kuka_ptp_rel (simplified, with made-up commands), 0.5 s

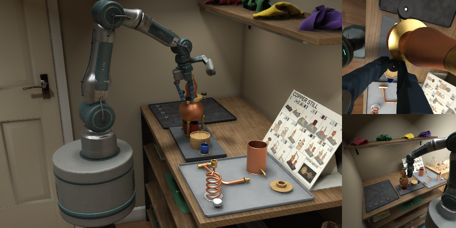R joints -17 6 116 -4 48 116, 477 120 227, 17 -1 -98, 98 -11 17, 24. Torso joints 152. Base. Camera -52 -1567 825, 23 90 -36, 97 -26 -2

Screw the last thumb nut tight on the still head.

PTP_REL {A1 -0.66, A2 0.36, A3 -0.37, A4 -2.32, A5 1.25, A6 14.10}
GRIP(34.5)
